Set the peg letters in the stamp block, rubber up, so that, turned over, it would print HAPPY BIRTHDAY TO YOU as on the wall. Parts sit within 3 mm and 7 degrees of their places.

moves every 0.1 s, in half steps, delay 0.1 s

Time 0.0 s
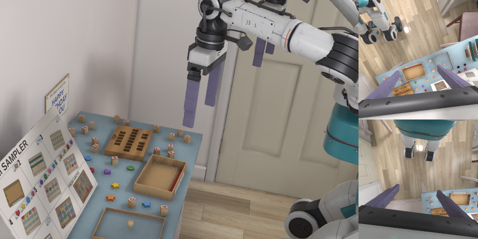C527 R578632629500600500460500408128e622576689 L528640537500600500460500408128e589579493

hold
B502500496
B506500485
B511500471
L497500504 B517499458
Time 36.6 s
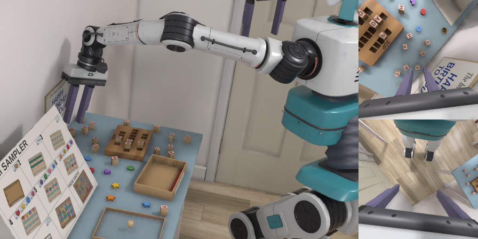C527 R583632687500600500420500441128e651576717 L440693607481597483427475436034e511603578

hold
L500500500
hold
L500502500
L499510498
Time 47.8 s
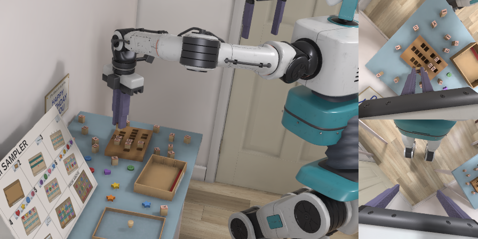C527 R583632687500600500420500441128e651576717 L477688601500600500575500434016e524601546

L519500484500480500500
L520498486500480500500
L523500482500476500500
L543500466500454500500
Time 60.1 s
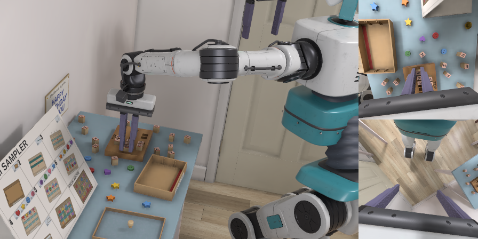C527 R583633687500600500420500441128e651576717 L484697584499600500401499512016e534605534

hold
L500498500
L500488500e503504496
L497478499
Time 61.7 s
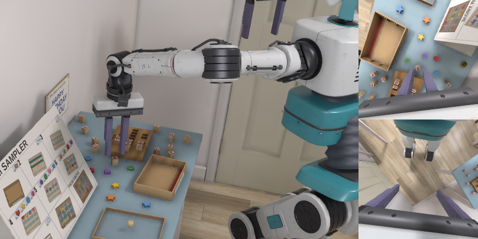C527 R583632687500600500420500441128e651576717 L477695572500600500407500463029e535604532

hold
L500508500
L500516500
L500520500
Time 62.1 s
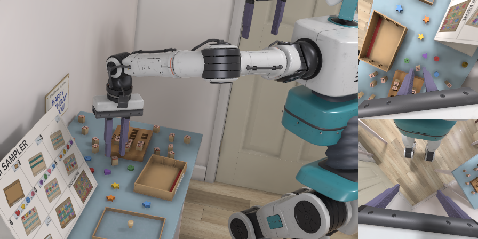C527 R583632687500600500420500441128e651576717 L477696572500600500407500463029e535604533

L500518500500502500471
L500512500
hold
hold
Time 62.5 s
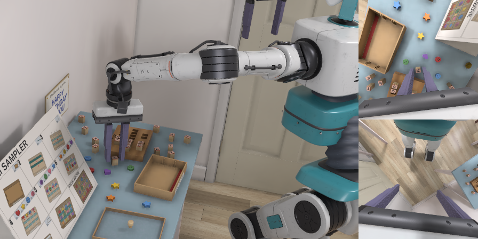C527 R583632687500600500420500441128e651576717 L477700572500600500407500464029e534605533

hold
hold
L500498500
L500490500
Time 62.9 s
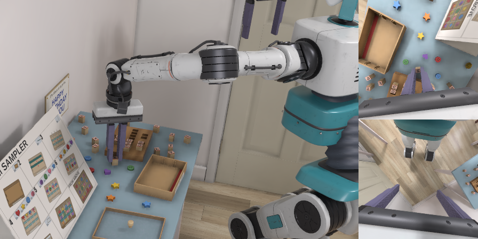C527 R583632687500600500420500441128e651576717 L477699572500600500407500464016e534604533

L501476502
L501456506500502500500
L506444517500508500500
L516458548500524500500
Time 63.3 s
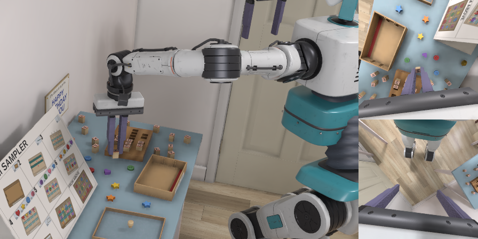C527 R583632687500600500420500441128e651576717 L477691574500600500406500467016e536603532

L526478576500540500500
L533492595500550500500
L533498597500552500500
L525500575500540500500
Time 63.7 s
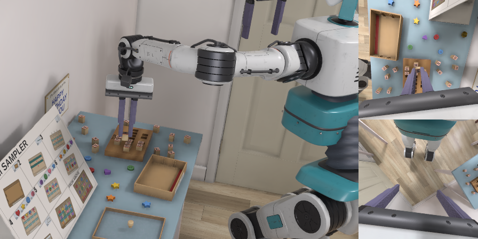C527 R583632687500600500420500441128e651576717 L484687594500600500400500502016e531607536

L515504544500522500500
L508512521502510499500
L503520505
L500524500
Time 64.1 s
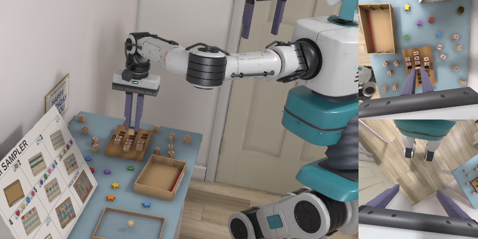C527 R583632687500600500420500441128e651576717 L486691600500600500401500513016e528610539

L500520500
L500512500
hold
hold
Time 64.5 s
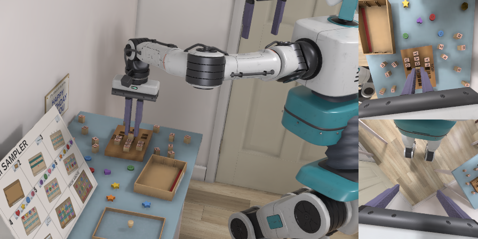C527 R583632687500600500420500441128e651576717 L486693600500600500401500512016e528610539

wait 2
L498502501
L497506499500498500500
L499512498
L500514500
L500518500
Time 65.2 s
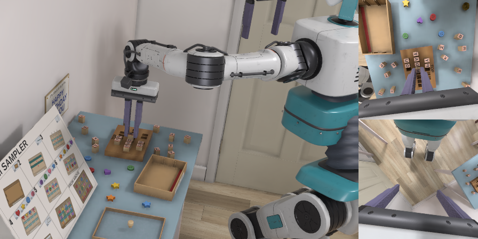C527 R583632687500600500420500441128e651576717 L486695599500600500401500512016e527611539

L502520499
L504528500
L506536499
L506534499
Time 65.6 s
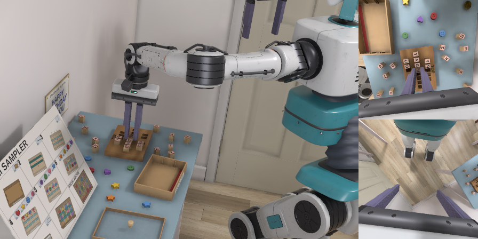C527 R583632687500600500420500441128e651576717 L486696599499600500401499511016e527610539

hold
L506528499
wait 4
L504516498
L502504499498500496510
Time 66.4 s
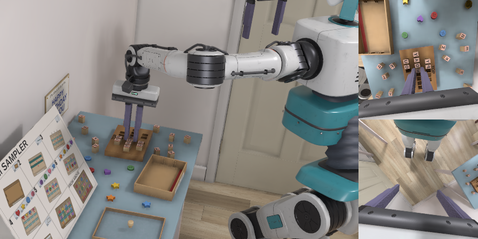C527 R583632687500600500420500441128e651576717 L486697599498600500401498511016e527611539

L500502500498500496507
hold
hold
hold
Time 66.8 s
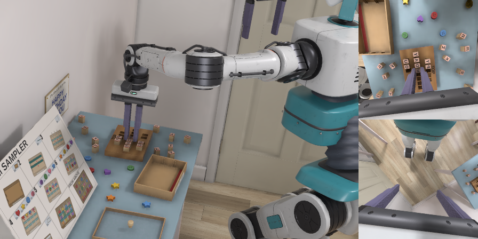C527 R583632687500600500420500441128e651576717 L486697599500600500401500511024e527611540

hold
L500498500
L500488500
L502478499
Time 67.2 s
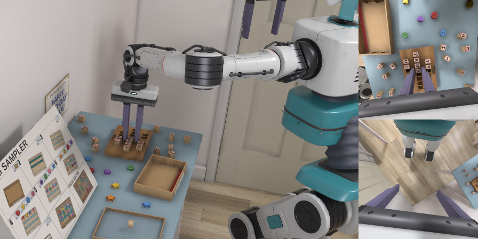C527 R583632687500600500420500441128e651576717 L486696599500600500401500511023e527611539

L513468496500492500500
L529464491500480500506e521486479
L557476479500460500500
L585492468500442500500
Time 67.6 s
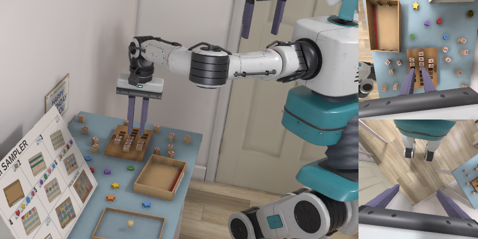C527 R583632687500600500420500441128e651576717 L493690597500600500400500494029e532607535

L600498463500432500500
L600500463502432499500
L579502471501448497500
L551504482501466497500
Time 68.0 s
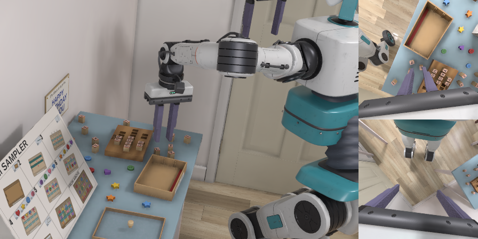C527 R583632687500600500420500441128e651576717 L513689589499600500414499450029e546596527

L522514491499482498500
L507524497
L500526500
L500520500
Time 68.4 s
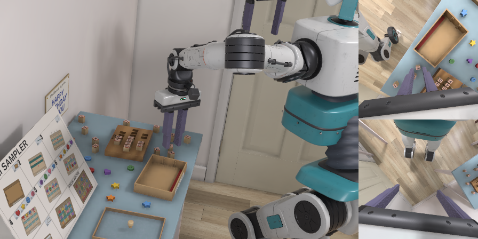C527 R583632687500600500420500441128e651576717 L516694588500600500418500443029e546595527

L500512500
hold
hold
hold
L498508501
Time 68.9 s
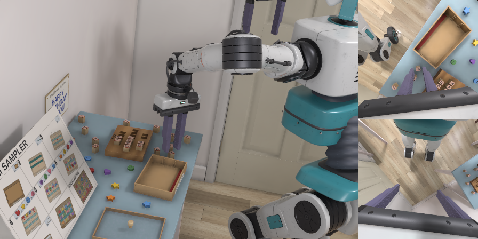C527 R583632687500600500420500441128e651576717 L516695588500600500418500443029e546595527

L498516501
L500520500
L500518500500500500471
L500510500
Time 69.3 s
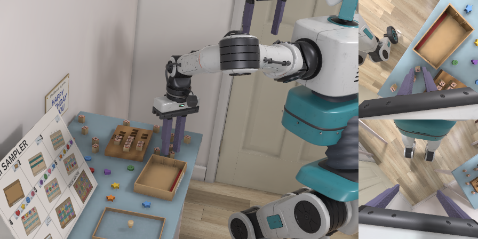C527 R583632687500600500420500441128e651576717 L516699588500600500418500443029e544596528

hold
L500500500
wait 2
L500498500
L500490500
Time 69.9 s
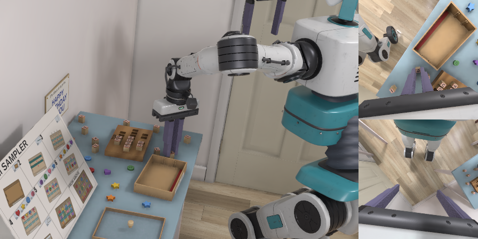C527 R583632687500600500420500441128e651576717 L516699588500600500418500443016e544596528

L498478501
L495458503500502500500e515498490
L486446507502508499500e514502491
L459456515502524499500e488514503
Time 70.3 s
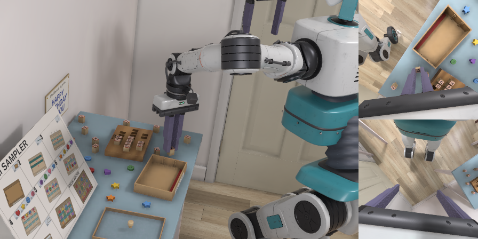C527 R583632687500600500420500441128e651576717 L515692589500600500417500444016e546596527

L426476527500540500500e453532523
L400492537498554501500e430550538
L386500544498562501500
L388500543501560502500
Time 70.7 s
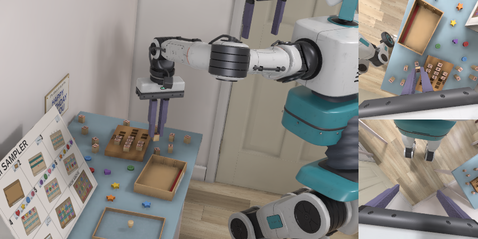C527 R583632687500600500420500441128e651576717 L497687595501600500403501475016e533606534

L398500538501554502500
L428502526500538504500
L460504515500522504500
L483510506
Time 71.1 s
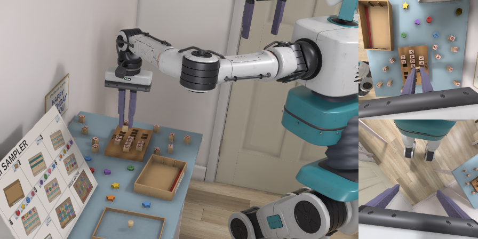C527 R583632687500600500420500441128e651576717 L479688603501600500400501510016e524615543

L494520501
L497524499
L500520500
L500512500
